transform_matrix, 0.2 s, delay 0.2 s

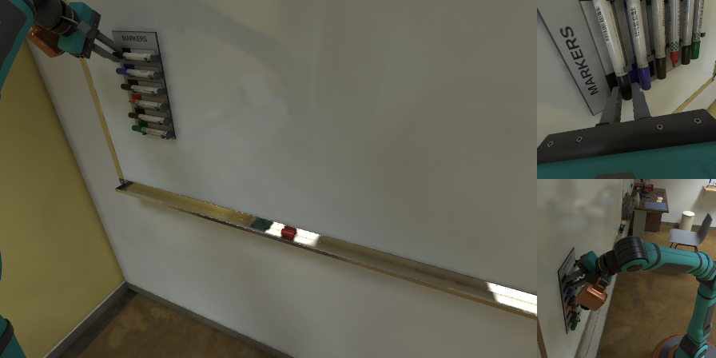R 507 563 1352, 77 28 -57, -54 -20 -82, 17. Camera 221 -277 1432, 63 59 -52, 69 -73 1
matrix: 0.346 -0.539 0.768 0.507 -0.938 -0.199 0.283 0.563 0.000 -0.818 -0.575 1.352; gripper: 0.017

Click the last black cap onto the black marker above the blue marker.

matrix: 0.347 -0.540 0.767 0.506 -0.938 -0.200 0.283 0.565 0.001 -0.818 -0.576 1.352; gripper: 0.032
